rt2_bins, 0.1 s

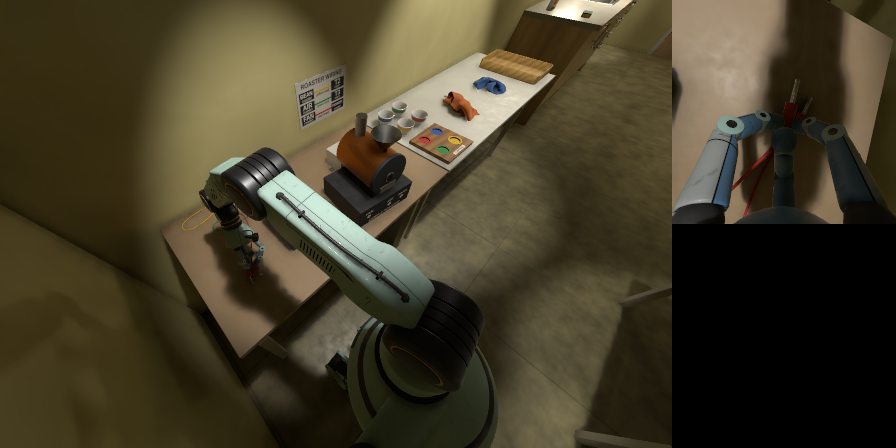R 476 125 41, -51 10 -85, 20 98 -1, 14, tips 0 -8 140, 3 16 145, 18 -10 95. Base. Camera 25 160 772, 42 -40 -82, -68 -73 0

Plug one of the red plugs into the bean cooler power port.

0 126 126 129 124 124 117 255 128 128 128 128 128 128 128 128 128 128 128 128
